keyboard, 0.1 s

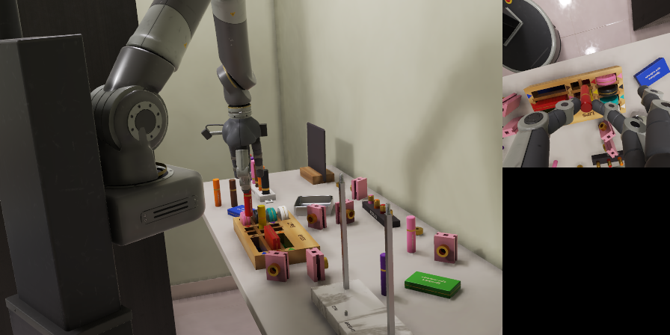R -47 425 1543, 0 100 4, 7 -4 100, 15, tips 0 -20 175, 30 95 177, 0 18 177, -30 95 177. Base. Camera 593, -2 24 97, 100 8 0

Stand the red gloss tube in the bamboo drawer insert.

> a1 f11 w1 x15
